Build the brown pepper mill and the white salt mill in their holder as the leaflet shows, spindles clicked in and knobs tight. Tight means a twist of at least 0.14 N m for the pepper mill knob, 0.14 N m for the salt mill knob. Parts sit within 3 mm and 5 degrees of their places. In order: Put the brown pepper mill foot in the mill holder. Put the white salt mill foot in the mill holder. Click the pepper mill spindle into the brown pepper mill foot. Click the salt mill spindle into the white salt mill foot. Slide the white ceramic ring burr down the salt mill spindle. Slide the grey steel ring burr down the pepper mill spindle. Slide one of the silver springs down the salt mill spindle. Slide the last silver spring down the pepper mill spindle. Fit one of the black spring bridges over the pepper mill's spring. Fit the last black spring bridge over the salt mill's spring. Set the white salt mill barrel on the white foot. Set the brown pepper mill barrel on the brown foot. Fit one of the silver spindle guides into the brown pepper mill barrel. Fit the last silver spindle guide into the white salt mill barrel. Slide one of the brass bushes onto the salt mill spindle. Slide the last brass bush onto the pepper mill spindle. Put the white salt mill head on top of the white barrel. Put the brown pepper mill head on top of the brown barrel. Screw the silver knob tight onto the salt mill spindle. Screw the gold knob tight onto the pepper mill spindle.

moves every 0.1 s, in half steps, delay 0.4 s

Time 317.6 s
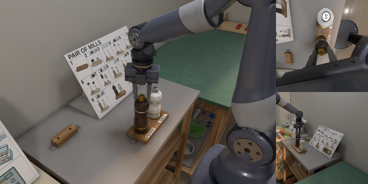C535 R504618411500600500599500486032e558513365

R503500500500530500500
R503500500500558500500
R503500500500580500500
R503500500500596500500
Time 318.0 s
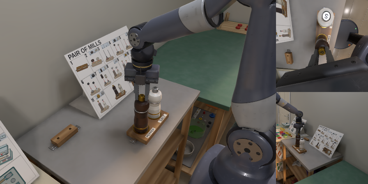C535 R504618411500600500599500484024e558513365

R503500500500604500500
R503500500500606500500
R503500500500606500500
R503500500500606500500
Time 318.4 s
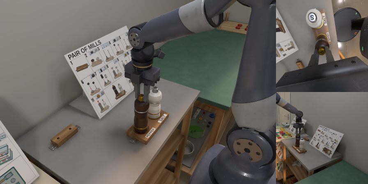C535 R504618411500600500575500434024e558513365

R503500500500606500500
R503500500500606500500
R503500500501606499500
R503500500501606499500
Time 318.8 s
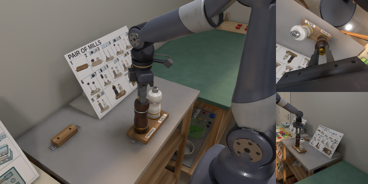C535 R504618411500600500506500400024e558513365

R503500500500606500500
R503500500500604500500
R503500500500604500500
R503500500500604500500
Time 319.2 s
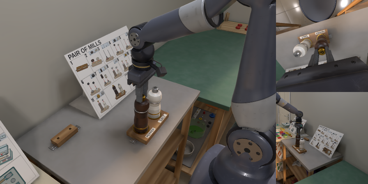C535 R504618411500600500433500426024e558513365

R503500500501606499500
R503500500500604497500
R503500500500604500500
R503500500500604500500
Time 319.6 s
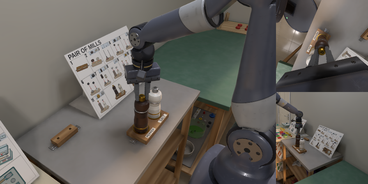C535 R504618411499600500400499495024e558513365

R503500500500592500500
R503500500500576500500
R503500500500542500500
R503500500500516500500
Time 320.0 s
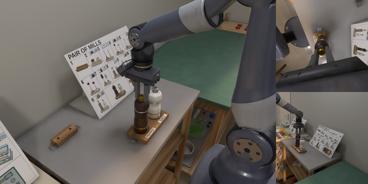C535 R504618411499600500419499558024e558513365

hold
hold
R501500499499500499513
hold
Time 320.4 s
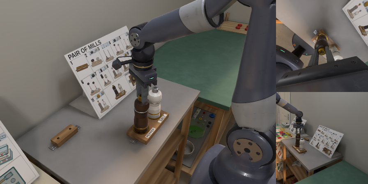C535 R504618411499600500452499588024e558513365

R503500500500500500500
R501500501
R500498500
R500488500
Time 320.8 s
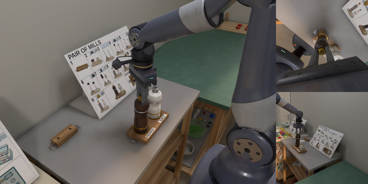C535 R504618411500600500452500588034e558513365

R503474500
R512452492
R522432482500500500523
R543424466
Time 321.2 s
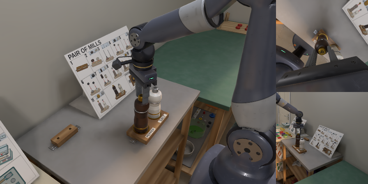C535 R504618411500600500452500588037e558513365

R556432454
R554446457
R541462467
R522480482
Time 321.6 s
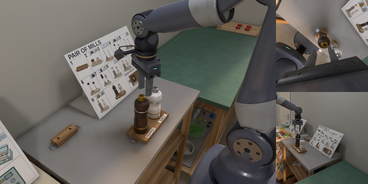C535 R509604407499600500452500588048e568510357

hold
hold
hold
hold
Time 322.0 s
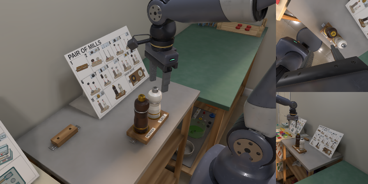C535 R518596400499600500452499588060e579510348

hold
hold
hold
hold
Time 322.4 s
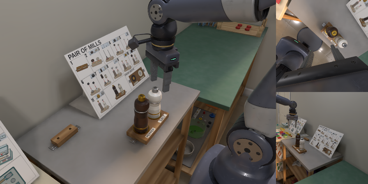C535 R517596400500600500452500588060e578510348

hold
hold
hold
hold
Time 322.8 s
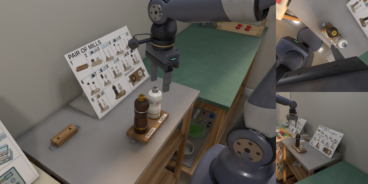C535 R517596400500600500452500588060e578510348

hold
hold
hold
hold
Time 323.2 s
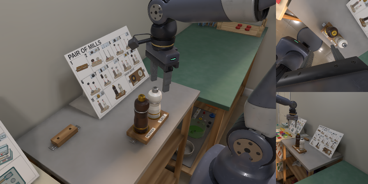C535 R517596400500600500452500588060e578510348

done
